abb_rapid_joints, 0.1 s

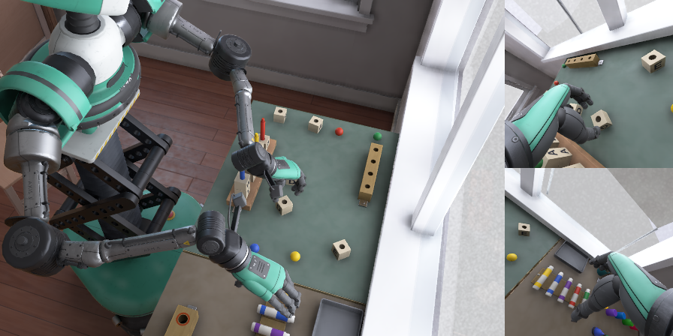R joints 63 63 -47 93 60 -68 24, 602 -358 192, 0 -1 -100, 100 0 0, 96, tips 15 -12 123, 21 106 124, 4 106 125, -13 107 122, -28 104 102. L joints 76 3 -83 72 33 -102 111, 557 -20 70, 0 0 -100, -69 -72 0, 46, tips 15 -17 125, 23 -77 125, 6 -77 126, -10 -40 66, -21 -40 59. Torso joints 224. Base. Camera 708 -805 1157, -19 60 -78, 95 31 1
T_ROB_R: MoveAbsJ [63.4,62.8,-46.8,93.0,60.4,-67.6,23.9], vmax, fine, tool0;
T_ROB_R: g_MoveTo 96.0;
T_ROB_R: Set_thumb [15.0,-12.0,123.1];
T_ROB_R: Set_index [21.1,105.7,124.2];
T_ROB_R: Set_middle [4.0,106.3,125.3];
T_ROB_R: Set_ring [-12.5,106.7,121.6];
T_ROB_R: Set_little [-28.1,104.4,102.2];
T_ROB_L: MoveAbsJ [75.8,3.1,-83.4,71.6,32.5,-102.2,110.8], vmax, fine, tool0;
T_ROB_L: g_MoveTo 45.6;
T_ROB_L: Set_thumb [15.2,-16.6,124.5];
T_ROB_L: Set_index [23.4,-77.1,125.3];
T_ROB_L: Set_middle [6.1,-77.4,125.6];
T_ROB_L: Set_ring [-9.6,-40.0,65.8];
T_ROB_L: Set_little [-21.0,-39.5,59.1];
Set_torso [224.2];
Set_base [0.0,0.0,0.0];

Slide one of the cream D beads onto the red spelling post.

T_ROB_R: Set_thumb [14.9,-12.0,123.1];
T_ROB_L: MoveAbsJ [75.6,3.0,-83.6,71.3,32.3,-101.9,110.9], vmax, fine, tool0;
T_ROB_L: g_MoveTo 45.7;
T_ROB_L: Set_thumb [15.2,-16.4,124.5];
T_ROB_L: Set_index [23.2,-77.1,125.3];
T_ROB_L: Set_ring [-9.7,-40.8,64.9];
T_ROB_L: Set_little [-21.5,-39.5,58.4];
